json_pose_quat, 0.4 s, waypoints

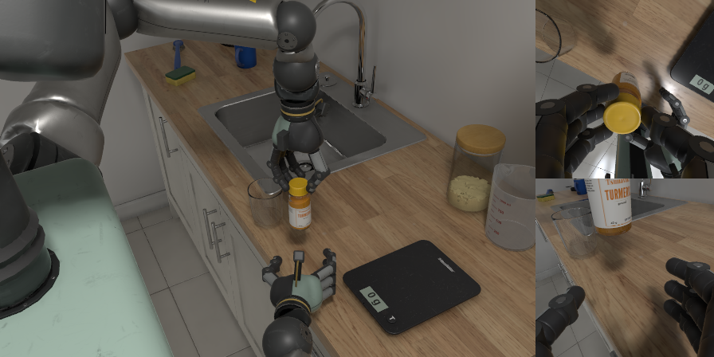R 450 328 65, 55 80 -25, 83 -56 0, 78, tips 0 -49 145, 23 47 147, 0 47 147, -23 47 146. L 490 397 206, 1 1 -100, 42 -91 -1, 32, tips 0 24 145, 23 -14 144, 0 -26 147, -23 -18 146. Camera 123 -301 790, 32 74 -59, 90 -44 -7
{"right": {"position": [0.450, 0.328, 0.065], "rotation": [0.285, -0.700, -0.370, -0.540], "gripper": 0.078, "thumb": [0.000, -0.049, 0.145], "index": [0.023, 0.047, 0.147], "middle": [0.000, 0.047, 0.147], "ring": [-0.023, 0.047, 0.146]}, "left": {"position": [0.490, 0.397, 0.206], "rotation": [0.006, -0.977, -0.213, -0.004], "gripper": 0.032, "thumb": [0.000, 0.024, 0.145], "index": [0.023, -0.014, 0.144], "middle": [0.000, -0.026, 0.147], "ring": [-0.023, -0.018, 0.146]}}

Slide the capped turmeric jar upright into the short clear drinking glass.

{"right": {"position": [0.427, 0.297, 0.092], "rotation": [0.241, -0.757, -0.400, -0.457], "gripper": 0.090, "thumb": [0.000, -0.055, 0.145], "index": [0.023, 0.053, 0.146], "middle": [0.000, 0.053, 0.146], "ring": [-0.023, 0.052, 0.146]}, "left": {"position": [0.486, 0.476, 0.233], "rotation": [0.004, -0.977, -0.214, -0.003], "gripper": 0.017, "thumb": [0.000, 0.005, 0.138], "index": [0.023, -0.011, 0.143], "middle": [0.000, -0.006, 0.140], "ring": [-0.023, -0.009, 0.143]}}
